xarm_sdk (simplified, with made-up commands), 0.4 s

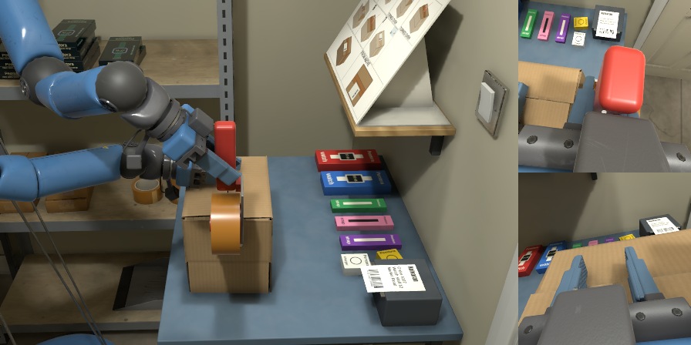R 573 31 214, 99 -1 -14, -1 -100 0, 50. L 563 -186 351, 71 6 -70, -2 -99 -11, 26. Base. Camera 569 -975 834, 5 85 -53, 100 -5 1
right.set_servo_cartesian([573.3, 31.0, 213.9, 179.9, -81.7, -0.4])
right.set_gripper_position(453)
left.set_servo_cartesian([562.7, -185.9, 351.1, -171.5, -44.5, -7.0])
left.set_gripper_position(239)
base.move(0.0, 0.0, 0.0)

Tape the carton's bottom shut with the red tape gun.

right.set_servo_cartesian([572.5, 27.2, 205.9, 179.5, -80.7, -0.3])
right.set_gripper_position(454)
left.set_servo_cartesian([563.9, -177.3, 363.5, -170.0, -44.5, -7.9])
left.set_gripper_position(0)
base.move(0.1, -0.1, 0.0)
